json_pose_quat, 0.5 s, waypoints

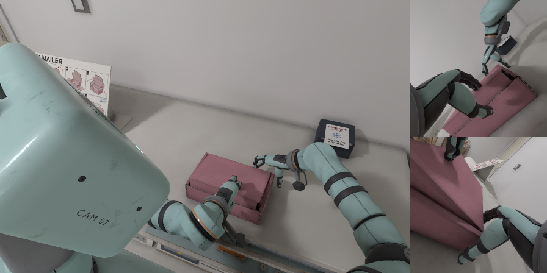R 582 -144 42, 5 16 -99, 31 93 17, 81, tips 13 -8 104, 19 85 106, 3 86 105. L 430 -80 92, 45 -1 -89, -89 2 -45, 48, tips 13 -11 105, 18 -71 106, 4 -71 105. Base. Camera 20 -184 691, 68 30 -67, 38 -92 -3
{"right": {"position": [0.582, -0.144, 0.042], "rotation": [0.012, 0.159, 0.983, 0.085], "gripper": 0.081, "thumb": [0.013, -0.008, 0.104], "index": [0.019, 0.085, 0.106], "middle": [0.003, 0.086, 0.105]}, "left": {"position": [0.430, -0.080, 0.092], "rotation": [0.162, -0.681, 0.694, -0.167], "gripper": 0.048, "thumb": [0.013, -0.011, 0.105], "index": [0.018, -0.071, 0.106], "middle": [0.004, -0.071, 0.105]}, "base": [0.000, 0.000, 0.000]}

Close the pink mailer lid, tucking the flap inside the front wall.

{"right": {"position": [0.585, -0.156, 0.060], "rotation": [0.013, 0.159, 0.984, 0.085], "thumb": [0.013, -0.007, 0.104], "index": [0.018, 0.086, 0.105]}, "left": {"position": [0.424, -0.079, 0.063], "rotation": [0.122, -0.689, 0.704, -0.122], "gripper": 0.050, "thumb": [0.012, -0.008, 0.105], "index": [0.018, -0.070, 0.106], "middle": [0.004, -0.070, 0.105]}}
